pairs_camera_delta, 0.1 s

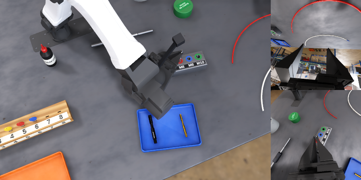R 120 -98 843, 57 -31 76, 74 60 -31, 6. L 445 -236 840, -7 83 55, 100 9 -1, 75. Camera 809, -4 -42 -91

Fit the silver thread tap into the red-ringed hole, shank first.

R: position x=+0 y=+1 z=+3 rotation rx=-0.3 ry=+0.1 rz=+0.0 grip=-6
